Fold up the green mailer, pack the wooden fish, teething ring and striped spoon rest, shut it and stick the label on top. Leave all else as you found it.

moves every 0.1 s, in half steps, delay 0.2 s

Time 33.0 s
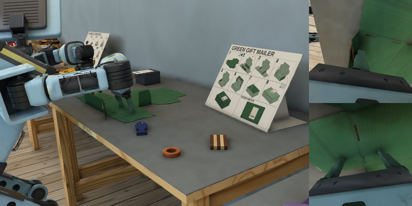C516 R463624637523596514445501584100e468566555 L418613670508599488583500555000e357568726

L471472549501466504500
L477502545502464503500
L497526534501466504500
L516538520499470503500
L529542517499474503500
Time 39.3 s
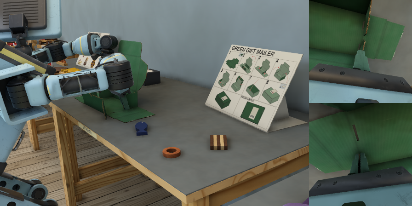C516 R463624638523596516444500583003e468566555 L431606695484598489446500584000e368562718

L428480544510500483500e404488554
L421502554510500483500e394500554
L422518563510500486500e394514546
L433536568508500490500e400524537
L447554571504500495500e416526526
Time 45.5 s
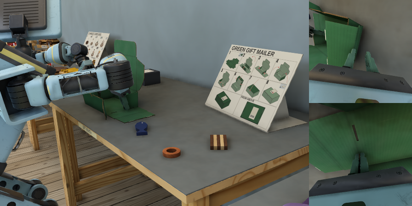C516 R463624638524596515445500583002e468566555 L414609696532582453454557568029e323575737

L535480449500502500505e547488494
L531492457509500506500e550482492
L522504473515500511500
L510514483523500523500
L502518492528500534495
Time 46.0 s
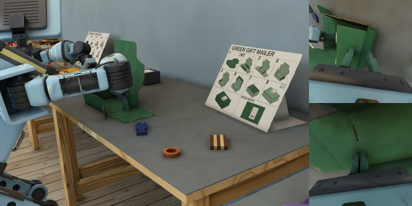C516 R463624638523596515445500583002e468566555 L421605685531583453454556569039e332573736

L495518496533504545500
L493520500532506553492
L496524501522508557500
L498530501509508559494
L499536506496508551500
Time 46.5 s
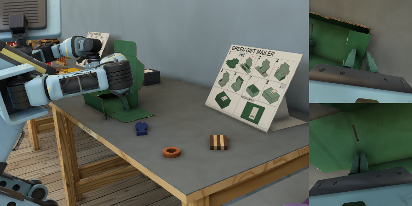C516 R463624638524596515445500583002e468566555 L420609683495597477443516581028e352564729

L497542509487504541490e548526472
L499542516488502528490e523520484
L501544519492500517490e512516492
L501544519498498508491e500508500
L501540516502498503491e495504503
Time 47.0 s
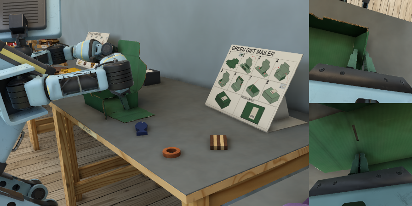C516 R463624638524596515445500583002e468566555 L420612684460587473445501584019e368565719

L503538515504498502492e495506503
hold
hold
L503534512
hold
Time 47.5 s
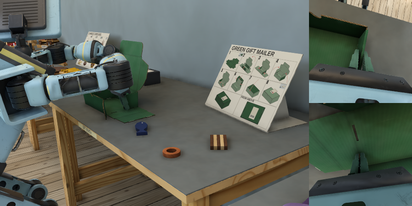C516 R463624638524596515445500583002e468566555 L419613685458586471445501583012e369565718

L502528511503500498492
hold
L503524508503500501497
L504530509
L503546512
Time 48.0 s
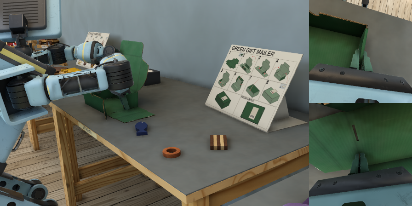C516 R463624638524596515445500583002e468566555 L419614686458586471445501583008e369565718

L504562517
L503566515503500501509
L502564513
L497550509
L495550506495498511500
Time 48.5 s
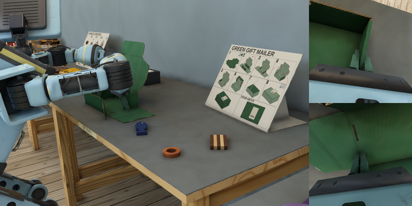C516 R463624638524596515445500584002e468566555 L421621687461588474445501584010e369568718

L492546506
hold
hold
hold
hold
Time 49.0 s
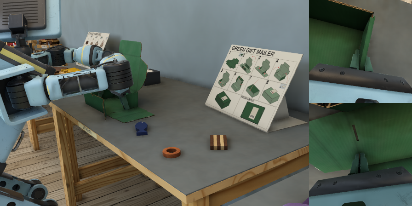C516 R463624638524596515445500584002e468566555 L421622687465591477445500584010e368568719

L489540502
L489544502
L489546502
L489548502
L488548503
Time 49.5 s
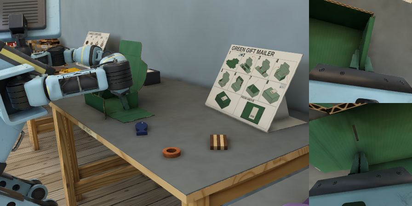C516 R463624638524596515445500584002e468566555 L421623687466591477445501584010e368568719

hold
hold
hold
hold
L486548500481498532500
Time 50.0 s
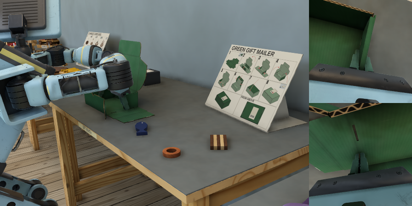C516 R463624638524596515445500584002e468566555 L421623687467591477445501584010e367568720

L483548500477498540500
L484550501477498540500
L487556502
R508506504498500501500 L509506506498500501500
hold
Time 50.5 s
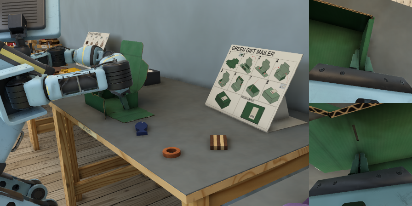C516 R463624638524596515445500584002e468566556 L421622687463589475445501584010e369569719

L503506501
hold
hold
R500510500 L496502498496500508510
R500514500499502503500 L495496496495500511500
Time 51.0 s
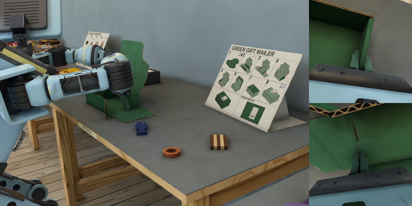C516 R464624639524596515445500583002e468566556 L422622688464590476446501584010e369568719

R500520500 L491490494494500512500
R502526499499502506500 L486488490494500512500
R502530499499502506500 L477490487497502509500
R502534499 L469498483502504506500
L470502484505502504500
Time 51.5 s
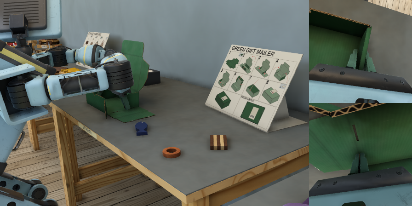C516 R464624639524596515445500584002e468566556 L419619686457586473446499584020e370568718

L479502488504502502500e490490507
L491502494
L499502498
hold
hold
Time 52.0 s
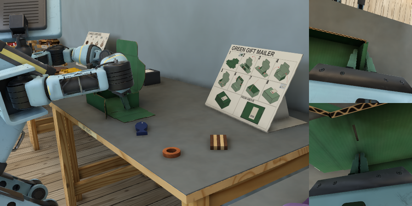C516 R464624639524596516446500584002e468566556 L413619682454586476448496585020e367567720

L505506504499500503497
L508512504501500502496
L507516503500500500500
L506520501500500500497
L503526501498500501500
L503534501
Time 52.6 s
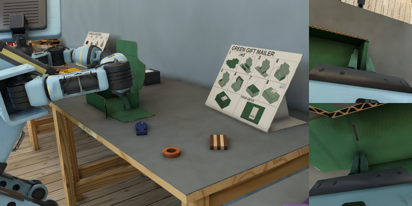C516 R464624639524596515446500584002e468566556 L414620682454586477448495585016e367567720

L502538499
L500542500
L499540498
hold
hold
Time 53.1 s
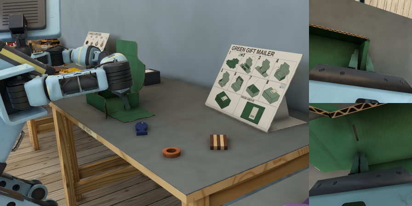C516 R464624639524596515446500584002e468566556 L414622683459589479448497585014e366568721

hold
hold
hold
hold
hold
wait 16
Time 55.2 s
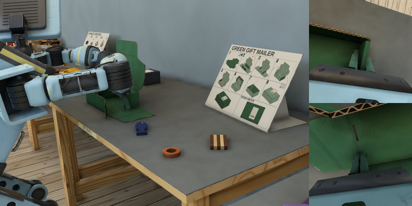C516 R464624639524596515446500584002e468566556 L415622683461590479447497585014e366568721

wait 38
L493522497495498521497
L493512500496494522500
L494500499496494519500
L494494499498494518500
L497496499
L498498501
hold
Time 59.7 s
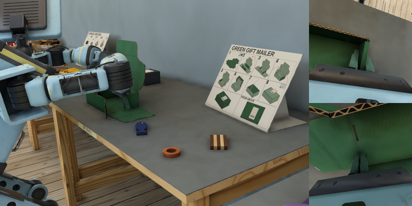C516 R464624639524596515446500584002e468566556 L414621683456588480446493584014e367567720

L499504503
L499512503497498507500
L499520503
L499524503
L499532503
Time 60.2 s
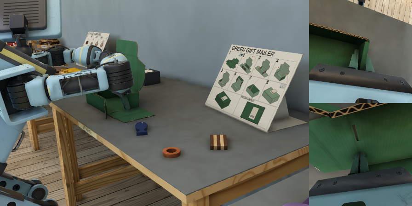C516 R464624639524596515446500584002e468566556 L414620683455587479446492584013e367567720

L499538503e503512498
L499544503
hold
hold
L496538501
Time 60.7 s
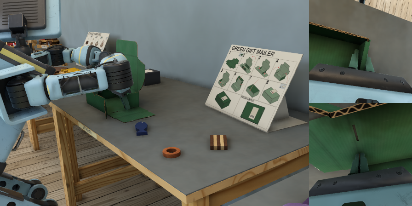C516 R464624639524596515446500584002e468566556 L414621683457588480446493584013e367567720

hold
hold
L494538499
L496540501
hold
L494542502
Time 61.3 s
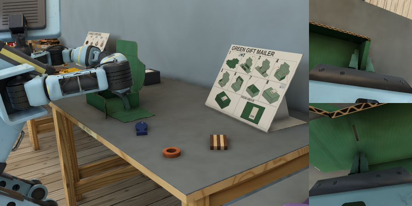C516 R464624639524596515446500584002e468566556 L414622683459589481446493584013e367567720

hold
L493544500
L493544500
L493544500
L493546500
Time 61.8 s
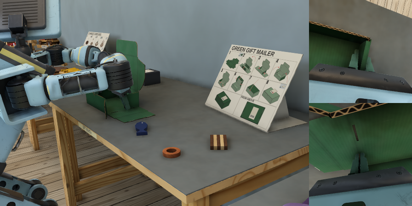C516 R464624639524596515446500584002e468566556 L414622683460590481446493584013e366567720

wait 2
R502524499497502507520 L492540498489498520493
R502514499 L492536498486498519493
R499496498 L492536498488498521494
R502472492496502508500 L492536498491496523495
R495436493495500511500 L492536498491494523495
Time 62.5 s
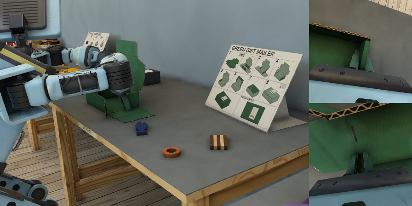C516 R463624639522596514446500584022e468566556 L415622683462590480447497585011e365567721

R488414494492500513478 L492536498493496525495
R476414483490500514500
R462426470490500514500e492456491 L491536501
R442456455490500514500e496472476
R427484443492500513500e498486470
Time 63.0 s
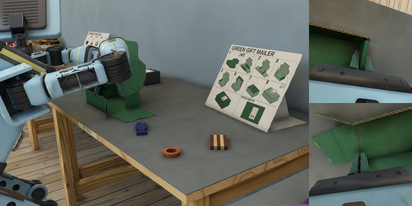C516 R458604635513599508447500585000e466559555 L415622683463590479446498584010e365567721

R421502435492500513500e499494467 L490532500491496523500
R421506438494500512500e499494467 L492528498490496521500
R435532448492500510500 L492526498489496522500
R457558462496500508500 L492522498488496521500
R492576474496500505500
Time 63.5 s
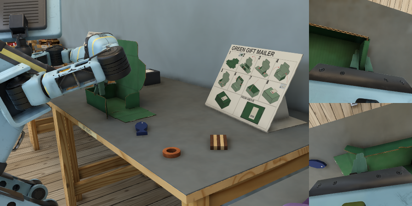C516 R438600618502600502447499585000e466554547 L415622683463590478446499584009e365567722

R528572481
R558546489 L491524501490498521500
R576520501e500512471
R577506524
R570502549
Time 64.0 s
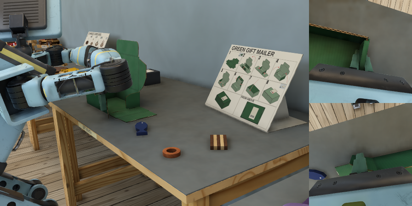C516 R442615612499600500446500584000e467563540 L415622683463590477446500584009e364568722

R546502570
R519502581
R491502582
R467502576e493494575
R445502557e490486563
